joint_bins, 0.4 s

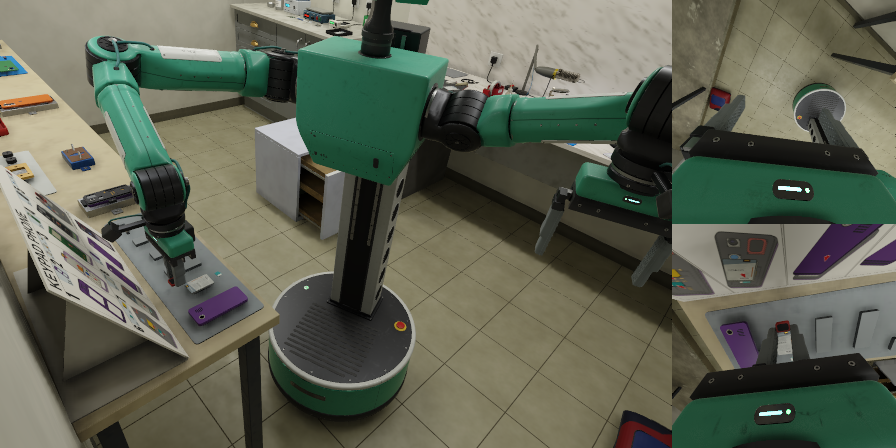R joints 101 35 -112 97 -83 73 -100, 605 -165 917, 0 1 -100, -35 -94 0, 19. L joints 148 68 -131 95 111 -103 22, 512 498 1190, 0 0 -100, 0 -100 0, 110. Torso joints 617. Base. Camera 1050 346 1521, -75 -30 -58, -43 90 9

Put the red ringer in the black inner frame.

139 169 119 150 127 130 172 38 128 128 128 128 128 128 128 255 128 128 128 128
